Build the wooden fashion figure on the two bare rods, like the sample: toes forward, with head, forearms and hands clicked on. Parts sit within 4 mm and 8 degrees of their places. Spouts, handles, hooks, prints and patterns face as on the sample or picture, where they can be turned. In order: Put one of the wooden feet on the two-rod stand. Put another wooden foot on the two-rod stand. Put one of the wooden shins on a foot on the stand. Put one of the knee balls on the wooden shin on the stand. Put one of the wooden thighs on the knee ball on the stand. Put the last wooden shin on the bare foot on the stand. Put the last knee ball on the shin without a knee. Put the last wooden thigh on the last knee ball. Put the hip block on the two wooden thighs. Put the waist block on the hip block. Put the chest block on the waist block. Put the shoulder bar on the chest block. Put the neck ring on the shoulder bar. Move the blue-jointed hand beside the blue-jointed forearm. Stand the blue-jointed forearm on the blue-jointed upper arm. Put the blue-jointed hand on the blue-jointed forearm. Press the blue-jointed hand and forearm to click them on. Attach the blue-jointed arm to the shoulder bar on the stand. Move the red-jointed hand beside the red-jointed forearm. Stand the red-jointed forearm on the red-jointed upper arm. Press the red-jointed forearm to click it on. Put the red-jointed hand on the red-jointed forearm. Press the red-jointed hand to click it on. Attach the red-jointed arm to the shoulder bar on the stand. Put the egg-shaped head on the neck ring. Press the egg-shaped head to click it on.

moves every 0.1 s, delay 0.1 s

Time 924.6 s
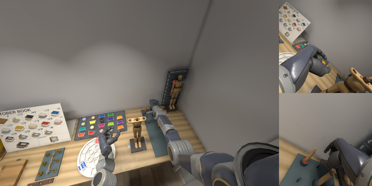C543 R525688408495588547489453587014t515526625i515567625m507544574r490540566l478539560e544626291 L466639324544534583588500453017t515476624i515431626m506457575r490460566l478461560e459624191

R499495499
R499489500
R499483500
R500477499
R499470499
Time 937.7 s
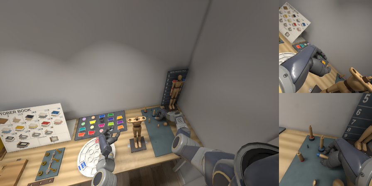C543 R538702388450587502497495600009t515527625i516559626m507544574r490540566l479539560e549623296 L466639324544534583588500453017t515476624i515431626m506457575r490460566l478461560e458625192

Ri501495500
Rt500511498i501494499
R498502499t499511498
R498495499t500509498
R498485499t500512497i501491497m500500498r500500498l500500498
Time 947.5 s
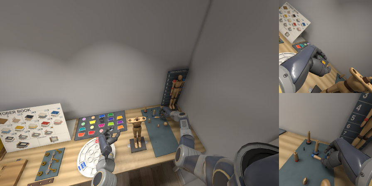C543 R544694388456588515490478597010t515530624i515566625m506544574r490540566l478539559e551629286 L466639324544534583588500453017t515476624i515431626m506457575r490460566l478461560e458624191

hold
hold
hold
R496505500
R492511501
R488515502
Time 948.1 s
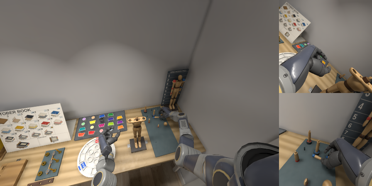C543 R543695388456588515490478597010t515530624i515566625m506544574r490540566l478539559e551628287 L466639324544534583588500453017t515476624i515431626m506457575r490460566l478461560e458624192

R486516502
R489514500
R493509500
hold
R496505498t500503500i501498500
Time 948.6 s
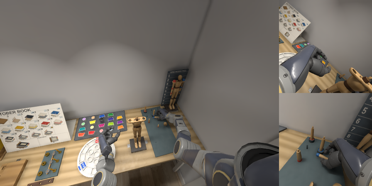C543 R538702390455588515490478597011t515529624i515566625m506544574r490540566l478539559e551625292 L466639324544534583588500453017t515476624i515431626m506457575r490460566l478461560e458625192

Rt500507498i501494498m500500498r500501498l501501498
Rt501511497i502489497m500500497r500500497
R496505498500500500500m500500497l501501497
Rm500500497r500500497
R497500498t499500501i500501501m500500497r500500497l500500498
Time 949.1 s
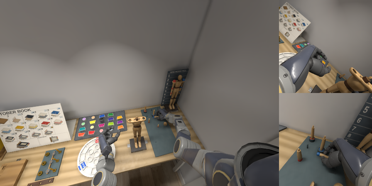C543 R538703390456588515490479597000t517536622i516558623m507544571r490540563l479540557e551625293 L466639324544534583588500453017t515476624i515431626m506457575r490460566l478461560e458625192

R497493498t499501500m500500497l500500498
R498483498i500499500m500500497r500501498l500500498
R498468499t499503500i500498500l500501498
R499458498t499503499i500497499m500500498r499501499
R499455498t499495502i499505502m500500501r499500501l500500501
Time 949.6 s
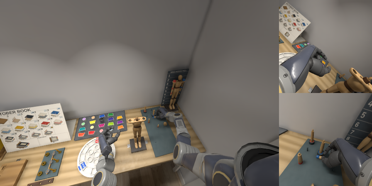C543 R537696389456588515490479597000t516537622i516557624m507544567r491541560l479540554e549628286 L466639324544534583588500453017t515476624i515431626m506457575r490460566l478461560e458624191

R500471498t499499502i499501502m500500508r500499506l500498506
hold
Rt500503500i500495500r500500505
Rt500505500i501494500
Rt500505500i501494500
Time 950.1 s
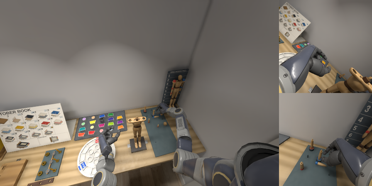C543 R537684389456588515490479597000t515537624i516558626m507544574r490540565l478539559e549630282 L466639324544534583588500453017t515476624i515431626m506457575r490460566l478461560e458624192

Rt500501500i500497500
Rt500488500i499511499
Rt500488500
hold
hold
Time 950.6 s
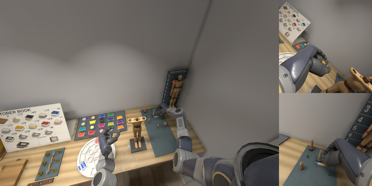C543 R537684389456588515490478597005t515532625i516560626m507544575r490540566l478539560e549630282 L466639324544534583588500453017t515476624i515431626m506457575r490460566l478461560e459624192

hold
hold
R500502499499500499500
R501506500497499498500
R502514503494498496500
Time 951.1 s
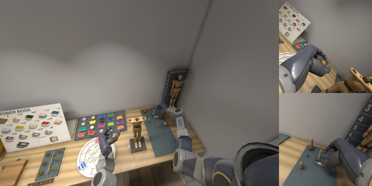C543 R537685389456589514490480597011t515528625i515565625m507544575r490540566l478539560e549630283 L466639324544534583588500453017t515476624i515431626m506457575r490460566l478461560e459624192

R503521505491497494500
R503524504490497493500
R502522503492497494500
R500520501495498496500
R498519499
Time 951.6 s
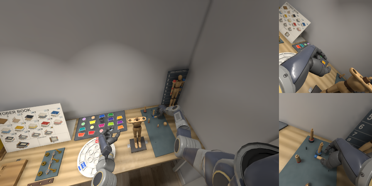C543 R539697391465594498484496599011t515528625i515565625m507544575r490540566l478539560e551624294 L466639324544534583588500453017t515476624i515431626m506457575r490460566l478461560e458624191

R498515498
R499509499
R499504499
R499501499
hold
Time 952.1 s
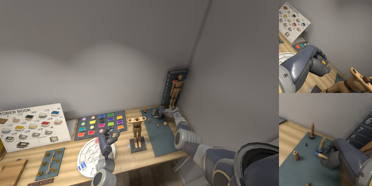C543 R538702391466594497483497599012t515528625i515565625m507544575r490540566l478539560e552620300 L466639324544534583588500453017t515476624i515431626m506457575r490460566l478461560e459624192

hold
R499502500494500499500
R499501500489500498500
R500501499492500499500
R500501498
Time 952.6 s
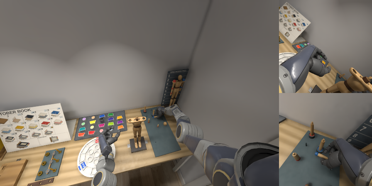C543 R538702391467594488483507598011t515528625i516565625m507544575r490540566l478539560e554614306 L466639324544534583588500453017t515476624i515431626m506457575r490460566l478461560e458625192

hold
Ri499502501
Rt500505500i499499501
Rt500506500i500497501
R500501497499500499500t500506500i500495500
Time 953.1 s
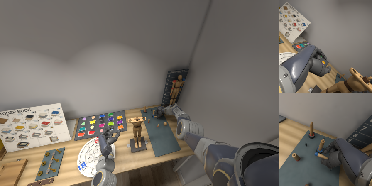C543 R538702392467594488484507598009t515530625i515564626m507544575r490540566l478539560e555612308 L466639324544534583588500453017t515476624i515431626m506457575r490460566l478461560e459624192

Rt500505500i500494500
Rt500505500i500493500
Rt500505500i501492500
Rt500505500i501490499
Rt500503499i501492498
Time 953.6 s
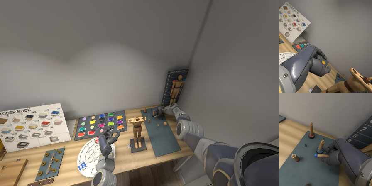C543 R539702392468594487484508598001t515537625i516561627m507544575r490540566l478539560e554612308 L466639324544534583588500453017t515476624i515431626m506457575r490460566l478461560e459624191

Rt501507497i502488496m500500498r500500498l501501499
Rt501509496i502489495m500500497r500500497l501500497
Rt501511496i501491496m500500497
Rm500500497r500500497l501500497
Rt501508498i501491497m500500497r500500497l501500497
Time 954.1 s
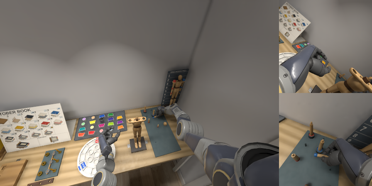C543 R539702392468594487484508598000t515537624i516558626m507544572r490540563l479539557e554612307 L466639324544534583588500453017t515476624i515431626m506457575r490460566l478461560e459624191

hold
Rm500500497r500500497l500501498
R499502497501500500500
R499502497504500501500m500500497r500501498
R500502496507500501500
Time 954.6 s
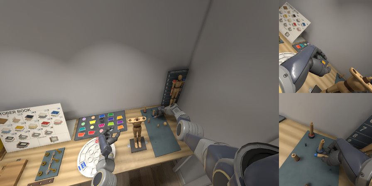C543 R539702392468594489484506598000t515537625i516557626m507544568r490540560l479540554e554613307 L466639324544534583588500453017t515476624i515431626m506457575r490460566l478461560e459624191

R500502497506500501500
R500501497
R499500498
R499498498
R499496498
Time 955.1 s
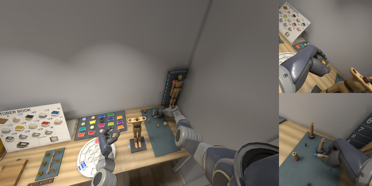C543 R539702392466594494484500599000t515536625i516557626m507544566r490541559l479540554e553617302 L466639324544534583588500453017t515476624i515431626m506457575r490460566l478461560e459625192

R499494498t501509497r500501499l500501499
R499492498t501508497i501494498m500500499
R499492498t500504498i501495498
Rt500503499
Rt499499501i500499501m499499509r500498508l500498507
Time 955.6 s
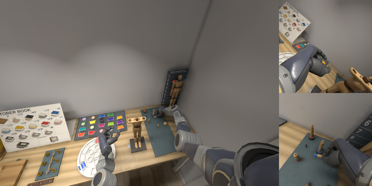C543 R539699391466594495484500599000t516541623i517552625m507544565r490542558l479541553e552620299 L466639324544534583588500453017t515476624i515431626m506457575r490460566l478461560e459624191

Rt499501501i500499501
R500498499i500498500
Rt500503500
Rt501505499i501493498m500501499r500501500l501500500
Rt501504498i501494498m500500497r500500498l501500498
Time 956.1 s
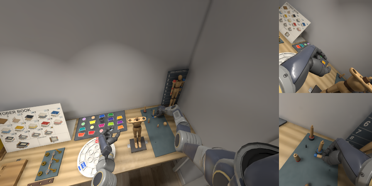C543 R539699391466594494484500599000t515540625i516552626m506543574r490540566l478539560e552620299 L466639324544534583588500453017t515476624i515431626m506457575r490460566l478461560e459624191

Rt500502499i500496499m500500498
Rt500496499i499505500m501500500r500500499l500500499
Rt500492500i498516502m500500502r500500501l500500501
Rt500491500i498515501m500500502
hold
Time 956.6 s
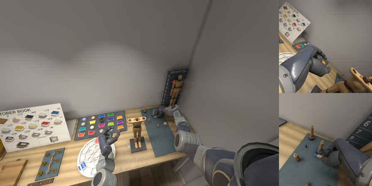C543 R539699391466594494484500599000t515534624i516556627m506543573r491540565l479539559e552620299 L466639324544534583588500453017t515476624i515431626m506457575r490460566l478461560e459624191

Ri500505498l500500501
hold
hold
hold
hold
R499499499500500498500
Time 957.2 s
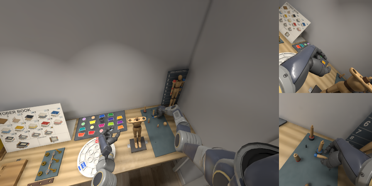C543 R539699391466594494484500599010t515529624i516564625m506544574r491540566l479539560e552620299 L466639324544534583588500453017t515476624i515431626m506457575r490460566l478461560e459624191

R499499499501499496500
R498499499502497493500
R497499499503496489500
R496499499503496487500
R495500499503496486500
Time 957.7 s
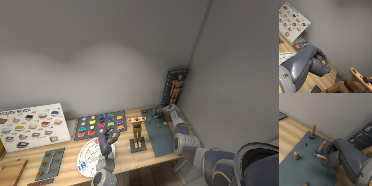C543 R538699391479598496479499598010t515529624i516564625m506544574r491540566l479539560e551622297 L466639324544534583588500453017t515476624i515431626m506457575r490460566l478461560e458624191

R496500499503497488500
R497500499502497491500
R499503499501498494500
R499505499
R499506499
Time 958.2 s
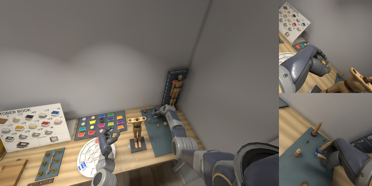C543 R538701392497600499474500597010t515529624i516564625m506544574r491540566l479539560e549624294 L466639324544534583588500453017t515476624i515431626m506457575r490460566l478461560e459624191

R500505499
Ri499501500
hold
hold
Rt500506500i500495500
hold
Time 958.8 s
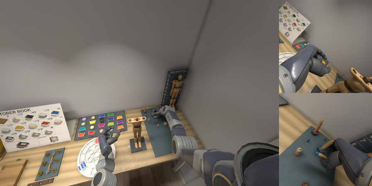C543 R538703392497600499474500597010t515529624i515564625m506544574r491540566l479539560e549623295 L466639324544534583588500453017t515476624i515431626m506457575r490460566l478461560e459624191

Ri501494500
Rt500505500i501494500
Rt500505500i501494500
Rt500501500i500496500
R499500498t501505498i501494498m500500499l500500499
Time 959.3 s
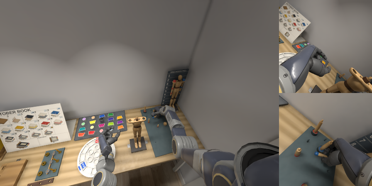C543 R538702392497600499474500597001t515535625i516559627m506543574r491540566l479539560e549623295 L466639324544534583588500453017t515476624i515431626m506457575r490460566l478461560e459624191

Rt501507497i501492497m500500497r500500497l500500497
Rt501505498i501495498
Rm500500497
Rm500500497r499501498l501501498
Rm500500497
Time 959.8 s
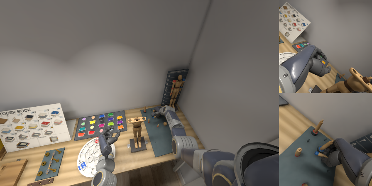C543 R538702392497600499474500597000t515536624i516558626m506544571r491540563l479539557e548623295 L466639324544534583588500453017t515476624i515431626m506457575r490460566l478461560e459624191

Rt500504499r500501498l500501498
R500500498
R502500494t500505499i501494498m500500499
R503499490t500506498m500500498r500501499
R505499487t500507498i501493498r499501498l500500499
R506499487t501506498i501494498m500500498l500501498
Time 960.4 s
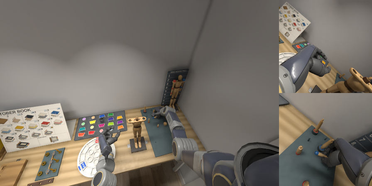C543 R538702390496600499474500597000t515536624i516558626m506544568r490541560l478540555e549625292 L466639324544534583588500453017t515476624i515431626m506457575r490460566l478461560e459624191

R505499487t500504499i500496499
R505499487l501500500
R505499489m500500501r500500501l501499501
R503499491
R501499495
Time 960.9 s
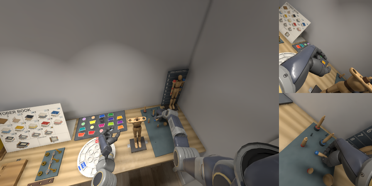C543 R541702383497600499474500597000t515536624i516558626m506544566r490542559l478541554e549629285 L466639324544534583588500453017t515476624i515431626m506457575r490460566l478461560e459624191

hold
hold
hold
hold
R500500500
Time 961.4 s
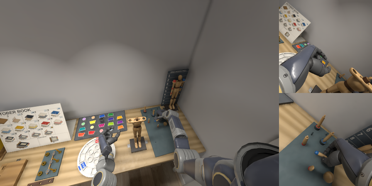C543 R542702382497600499474500597000t515536624i516558626m506544567r490542560l479540554e549630284 L466639324544534583588500453017t515476624i515431626m506457575r490460566l478461560e459624191

hold
hold
R500498499
R500497499
R500495499i501495498m500500501r500500501l500500501
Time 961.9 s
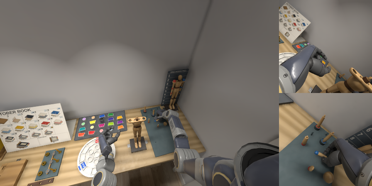C543 R542702382497600499474500597000t515536624i516558626m506544567r490542560l479540554e550630284 L466639324544534583588500453017t515476624i515431626m506457575r490460566l478461560e459624192

R500493499
R500492499t501503499
R500491499
R500491499t500501500i500499500
R500492499t500501501i500500501m500500506r500499505l501499505
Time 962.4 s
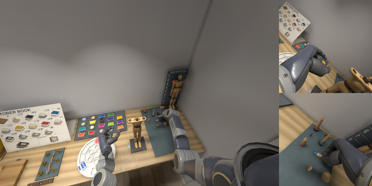C543 R542699382497600499474500597000t515540623i517553624m506544568r490542561l478540555e549630283 L466639324544534583588500453017t515476624i515431626m506457575r490460566l478461560e459624191

hold
Rt500502501i500499501m500500505
Rt500503500i500497500l500500501
Rt500502499i500498499
R500495499500498500500t500498500i500502500
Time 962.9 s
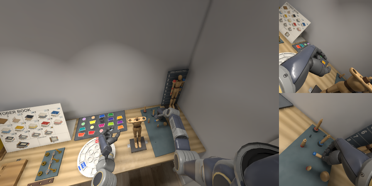C543 R542697382497600499474500597000t515540625i516554626m506544574r490541566l479539560e549630282 L466639324544534583588500453017t515476624i515431626m506457575r490460566l478461560e459624191

R500489499500496501500t500489500i499511500
R500486499500495501500t500481500i499519500
R500487499500495501500t500481500i499518500
R500491499
hold
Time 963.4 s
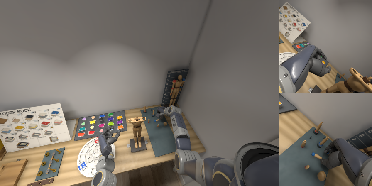C543 R542692382495600499468500595017t515525625i516569625m506544574r490541566l479539560e550630283 L466639324544534583588500453017t515476624i515431626m506457575r490460566l478461560e459624191

hold
hold
hold
Rt500499500i500503500
Rt500491501i499512501
Rt500480501i500523501
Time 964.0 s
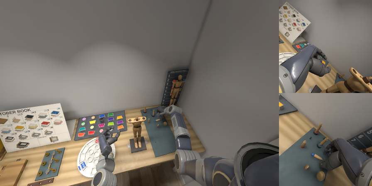C543 R542692382495600498467500594026t515518624i515575626m506544574r490541566l479539560e550630283 L466639324544534583588500453017t515476624i515431626m506457575r490460566l478461560e459624191

Rt500473499i500526498
Rt500477498i501519497
hold
hold
hold
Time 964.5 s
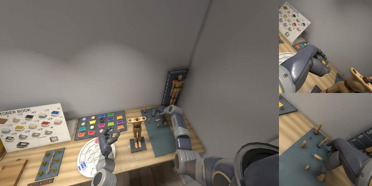C543 R542692382495600498467500594071t515489623i515604624m506544574r490541566l479539560e550630283 L466639324544534583588500453017t515476624i515431626m506457575r490460566l478461560e459624191

Rt500501500i499498500
Rt500509501i499490501
Rt500515501i499488501
Rt500515498i500485495
Rt500513492i500487489
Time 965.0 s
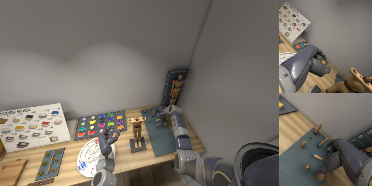C543 R542692382495600498467500594055t515499624i514594625m506544574r490541566l479539560e550630283 L466639324544534583588500453017t515476624i515431626m506457575r490460566l478461560e459624191

Rt501514483i502487483
Ri502490487
Rt501511489i502490493
Rt501511496i501490498
Rt501510499i500493500
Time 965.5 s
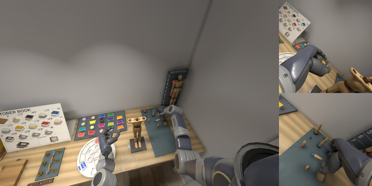C543 R542692382495600498467500594026t516518607i517574608m506544574r490541566l479539560e550630283 L466639324544534583588500453017t515476624i515431626m506457575r490460566l478461560e459624191

Rt501508500i500495500
Rt500500501i500499500
Rt499497499i500497499m500500498r500500499l500500498
Rt500499499i500498500m500499500r500500501l501500500
Rt500503499
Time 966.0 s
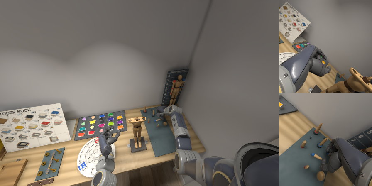C543 R542692382495600498467500594017t517524606i517567607m506544573r490541565l478539559e550630283 L466639324544534583588500453017t515476624i515431626m506457575r490460566l478461560e459624191

Rt501504500m500500501l500500501
Rt500501500i500498500r500499500
Ri500499500
Rt499500500
Rt500500501
Rt500501500i500499500r500501500
Ri500501500
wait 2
R500498499
Ri500499500e500503501 L500499499e498505501
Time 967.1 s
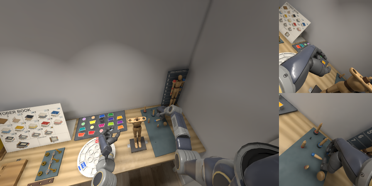C543 R542692382495600498467500594012t517528606i517566608m506544574r490541566l478539560e550630283 L466639324544534583588500453017t515476624i515431626m506457575r490460566l478461560e459624191

Re500507501 Le497509501
R499499499e500511500 Le496513501
Re500514500 Le496516502
Re500516500 L499499498e495518502
Re500517501 Le494521503
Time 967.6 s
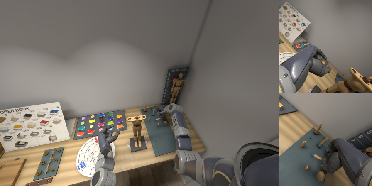C543 R542687382495600499467500595012t517528606i518565608m506544574r490541566l478539560e550630282 L466635324544534583588500453017t515476624i515431626m506457575r490460566l478461560e457625192

Re500519501 Le494523505
Re500520502 L500499499e494525506
Re501520503 Le495526507
Re501519503 Le495526508
Re500518504 Le495525509
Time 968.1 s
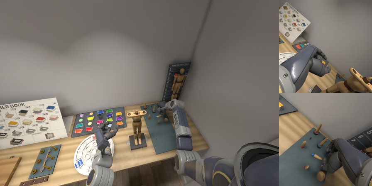C543 R542676382495600499467500594012t517528606i518565608m506544574r490541566l478539560e550630282 L466624324544534583588500453017t515476624i515431626m506457575r490460566l478461560e454627194

Re500517504 Le495524510
Re500515504 Le496522509
R500499499e501513504 L500500499e497519509
R500500499e501510504 Le497516508
Re500508503 Le498512506
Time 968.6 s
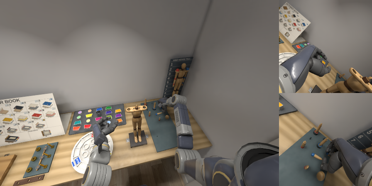C543 R542666382495600499467500594012t517528606i518565608m506544574r490541566l478539560e551630284 L466614324544534583588500453017t515476624i515431626m506457575r490460566l478461560e452629199

hold
hold
hold
hold
hold
R499507499500499500500
